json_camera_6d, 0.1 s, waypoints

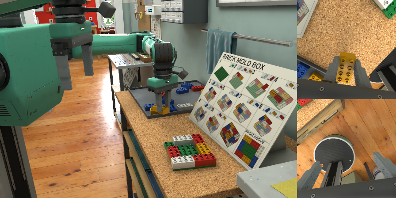R -160 -50 603, 5 94 33, -18 34 -93, 110. L 57 32 1005, 3 94 34, -78 24 -58, 30. Base. Camera 451, -5 -94 -33
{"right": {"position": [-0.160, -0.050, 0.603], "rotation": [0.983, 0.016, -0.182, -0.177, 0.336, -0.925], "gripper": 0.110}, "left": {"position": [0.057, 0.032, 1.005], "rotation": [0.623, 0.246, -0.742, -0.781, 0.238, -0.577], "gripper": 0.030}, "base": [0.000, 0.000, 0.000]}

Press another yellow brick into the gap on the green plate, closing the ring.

{"right": {"position": [-0.160, -0.052, 0.603], "rotation": [0.983, 0.016, -0.183, -0.177, 0.337, -0.925], "gripper": 0.110}, "left": {"position": [0.056, 0.043, 0.970], "rotation": [0.561, 0.262, -0.785, -0.827, 0.218, -0.518], "gripper": 0.021}, "base": [0.000, 0.000, 0.000]}
